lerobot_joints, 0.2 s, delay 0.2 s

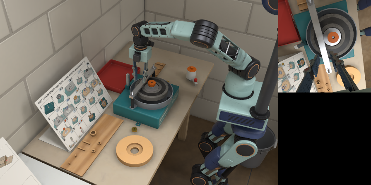R joints -55 47 -70 101 47 68 67, 516 58 1005, 1 0 -100, -99 11 -1, 36. Torso joints 380. Base. Camera 90 1328 2032, 25 -72 -64, -95 -33 1
{"j1.pos": -54.8, "j2.pos": 46.5, "j3.pos": -70.1, "j4.pos": 101.0, "j5.pos": 47.5, "j6.pos": 67.6, "j7.pos": 66.7, "grip.pos": 26, "t1.pos": 380.2, "forward.pos": 0.0, "left.pos": 0.0, "turn_left.pos": 0.0}

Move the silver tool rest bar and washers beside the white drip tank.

{"j1.pos": -53.7, "j2.pos": 47.3, "j3.pos": -69.3, "j4.pos": 101.4, "j5.pos": 48.1, "j6.pos": 66.6, "j7.pos": 66.5, "grip.pos": 26, "t1.pos": 380.2, "forward.pos": 0.0, "left.pos": 0.0, "turn_left.pos": 0.0}
